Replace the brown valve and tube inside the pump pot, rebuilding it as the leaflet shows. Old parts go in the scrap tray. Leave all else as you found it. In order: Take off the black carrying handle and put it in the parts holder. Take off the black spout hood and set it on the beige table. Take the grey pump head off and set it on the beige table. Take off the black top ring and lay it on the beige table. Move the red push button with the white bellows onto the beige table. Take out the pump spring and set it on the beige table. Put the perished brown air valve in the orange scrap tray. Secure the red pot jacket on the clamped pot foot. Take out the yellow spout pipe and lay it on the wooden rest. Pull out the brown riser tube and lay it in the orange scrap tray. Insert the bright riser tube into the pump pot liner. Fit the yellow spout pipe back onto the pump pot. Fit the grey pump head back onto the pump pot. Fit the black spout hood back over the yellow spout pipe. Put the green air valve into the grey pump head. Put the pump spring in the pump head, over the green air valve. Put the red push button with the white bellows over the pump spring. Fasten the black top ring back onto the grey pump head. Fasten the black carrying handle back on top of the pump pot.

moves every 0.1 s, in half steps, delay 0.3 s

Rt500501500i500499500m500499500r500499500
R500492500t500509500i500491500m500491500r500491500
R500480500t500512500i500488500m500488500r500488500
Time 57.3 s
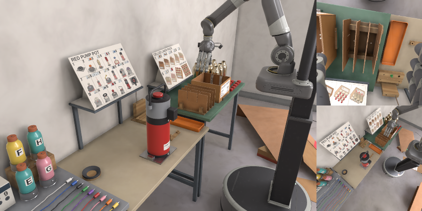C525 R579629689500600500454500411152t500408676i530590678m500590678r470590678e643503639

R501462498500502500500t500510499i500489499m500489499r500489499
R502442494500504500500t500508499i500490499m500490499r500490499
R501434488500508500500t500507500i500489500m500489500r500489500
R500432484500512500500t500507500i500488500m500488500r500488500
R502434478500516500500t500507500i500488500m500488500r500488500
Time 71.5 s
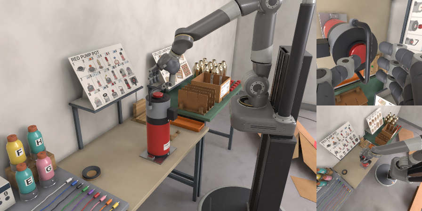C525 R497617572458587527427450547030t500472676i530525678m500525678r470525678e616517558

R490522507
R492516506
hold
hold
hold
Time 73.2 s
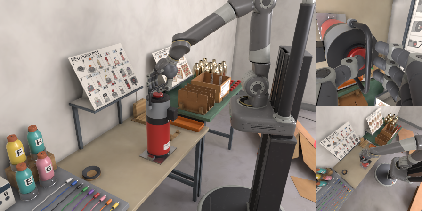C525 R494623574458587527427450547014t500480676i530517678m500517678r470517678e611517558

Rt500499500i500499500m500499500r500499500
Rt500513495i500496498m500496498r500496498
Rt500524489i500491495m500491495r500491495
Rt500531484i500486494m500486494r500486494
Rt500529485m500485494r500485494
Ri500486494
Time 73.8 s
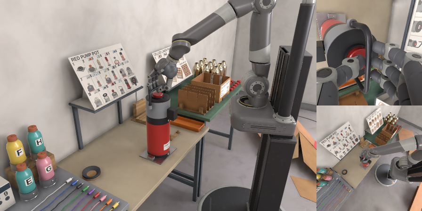C525 R494623574458587527427450547007t500483676i530513678m500513678r470513678e611517558

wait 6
R500496500
hold
R500492500
R500488500
R502490501
R502494501
R500496500
hold
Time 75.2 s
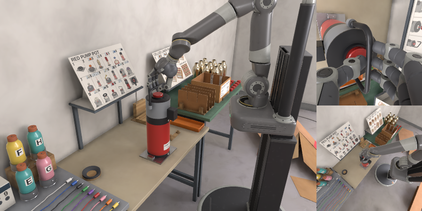C525 R494622574458587527427450547006t500484675i530513677m500513678r470513678e612517558

hold
hold
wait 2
R502502501
hold
hold
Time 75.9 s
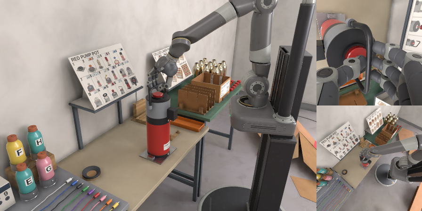C525 R494621574458587527427450547006t500484675i530513677m500513678r470513678e612517558

R500500500
hold
R500498500
R500488500
R500472500
R501446502
R501428513
R498428537
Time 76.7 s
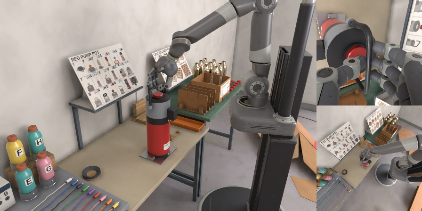C525 R494619574458587527427450547006t500484675i530513677m500513678r470513678e613517558

R494444565
R495480586
R494514596
R494534598
R495540594
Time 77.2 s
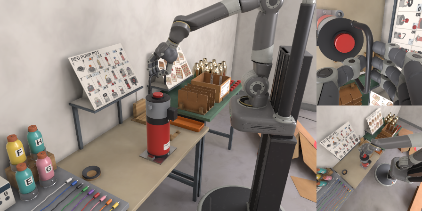C525 R494603584458587527427450547006t500484675i530513677m500513678r470513678e618517558

R497542593
R497540595
R495540594
R497542595t500527486i500485494m500485493r500485493
R497542595
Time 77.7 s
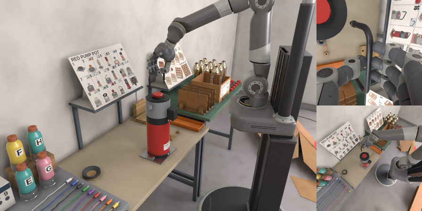C525 R493613610458587527427451547006t500484675i530513677m500513678r470513678e608518563

R495542592
R495546592
R496548590
R496550588
R497552586
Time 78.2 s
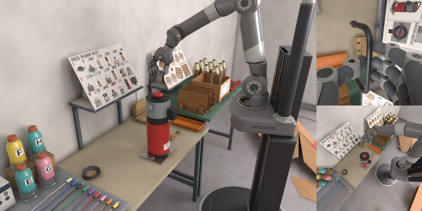C525 R492625637458587527427451547006t500484675i530513677m500513677r470513677e594521572

R497554586e465530567
R495556584
R494560581
R489564576
R483570570
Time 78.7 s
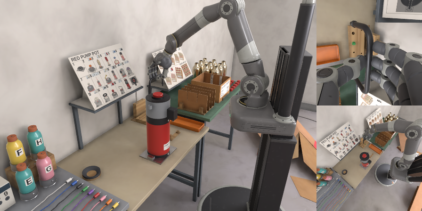C525 R492640661459587527427451547006t500484675i530513677m500513677r470513677e582529589

R477576562
R468582549
R462584539
R457586529
R453588520
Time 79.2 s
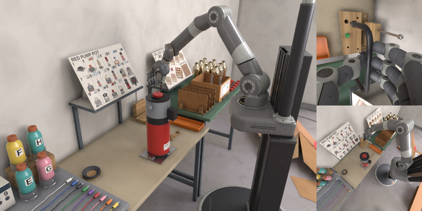C525 R488659681459587526427451547006t500484675i530513677m500513677r470513677e572543608

R449586511
R449580504
R458564503
R469548500
R484534498
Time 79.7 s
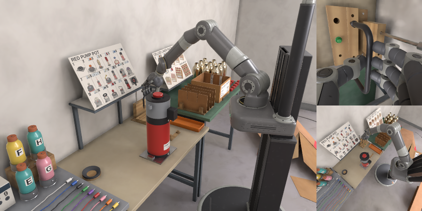C525 R476683689459587526427451547006t500484675i530513677m500513677r470513677e559563618

R492526498
R496522499
R499522498
R501512498
hold
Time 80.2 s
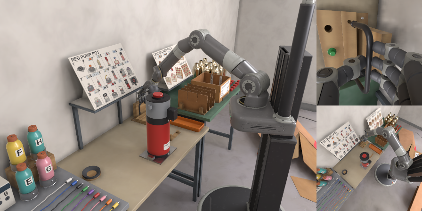C525 R470695689458587527427450547006t500484675i530513677m500513677r470513677e555571620

hold
hold
R500502500
R500504500500498500500
R500508500501498502500
R500510500
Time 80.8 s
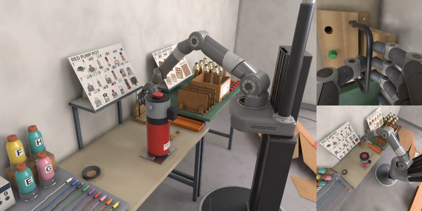C525 R470697689458587527427450547006t500484675i530513677m500513677r470513677e555572621

R500510500
R498508499
R500510500
R500510500
R500510500
